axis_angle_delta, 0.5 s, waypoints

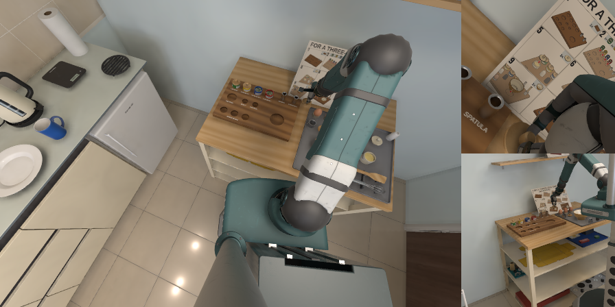R 656 -174 995, 0 -1 -100, 96 -30 0, 4, tips 16 32 124, 17 57 126, 6 45 64. Base. Camera -2 179 1727, 39 4 -92, 10 -100 0

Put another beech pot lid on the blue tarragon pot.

position: 8.5 17.4 -1.5; rotation: 0.01 0.00 1.00 15.9; gripper: 0.0; thumb: 0.2 1.3 -0.4; index: 0.2 -1.4 -0.5; middle: 0.0 0.0 0.0
base: 0.0 0.0 0.0
